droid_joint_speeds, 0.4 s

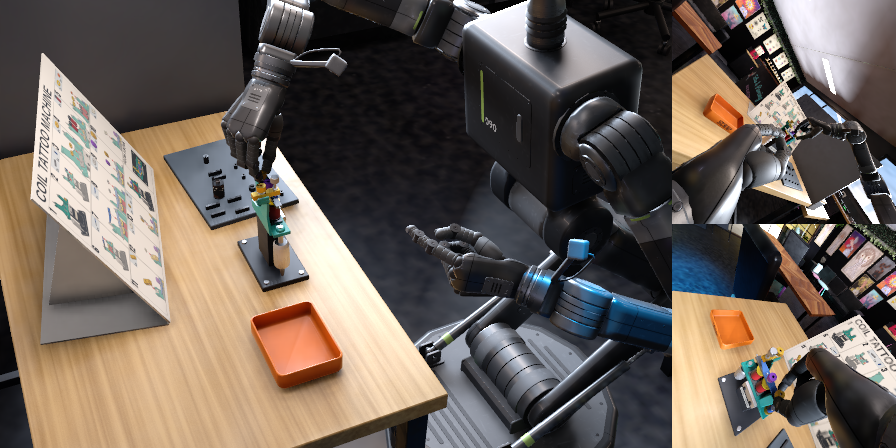R joints 122 29 -95 96 90 -64 37, 541 -25 1017, 0 0 -100, 83 55 0, 1, tips 15 36 124, 16 58 125, 6 44 69, -10 40 61, -20 39 55. L joints -16 36 30 137 120 -45 38, 335 198 997, 0 -99 13, -100 0 -2, 0, tips 33 -78 95, 29 -110 121, 6 -40 64, -10 -38 59, -22 -38 54. Torso joints 193. Base. Camera 916 1040 1798, -34 -71 -62, -90 43 0

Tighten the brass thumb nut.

[0.29, -0.39, -0.28, -0.03, -0.23, -0.63, 1.67, 1.00, 0.001, -0.006, 0.000, 0.000, 0.007, 0.001, 0.000, 0.001, -0.008, 0.000, 0.000, -0.008, -0.003, 0.004, -0.006, 0.00, 0.01, 0.01, 0.01, 0.00, 0.01, 0.02, 1.00, 0.000, 0.000, 0.000, 0.000, 0.000, 0.000, 0.000, 0.000, 0.000, 0.000, 0.000, 0.000, 0.000, 0.000, 0.000, -0.005, 0.000, 0.000, 0.000]
